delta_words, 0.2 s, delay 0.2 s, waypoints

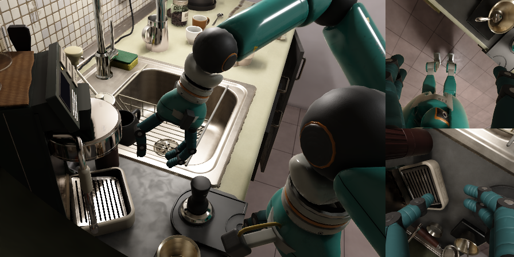R -28 456 457, -36 93 -10, 92 37 15, 43, tips 0 -32 145, 12 28 147, -12 28 147. L 130 382 179, 0 100 0, -25 0 97, 126, tips 0 75 145, 12 -74 147, -12 -74 147. Camera 565, 6 64 76, 100 -9 0

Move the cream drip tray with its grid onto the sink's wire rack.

R left 36 down 25 near 25 tipaway 1 ccw 10 tipleft 3 close 1t500502500i500502500m500502500 L right 0
